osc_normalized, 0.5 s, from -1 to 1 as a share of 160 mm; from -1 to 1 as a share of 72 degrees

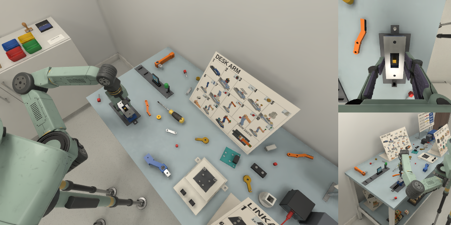R 544 -84 71, 0 0 -100, -84 54 0, 47. Base. Camera 177 -476 795, 47 18 -86, 27 -96 -5

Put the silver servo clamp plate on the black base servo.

[0.000, 0.005, -0.045, -0.006, -0.008, -0.007, 0.37, 0.000, 0.000, 0.000]
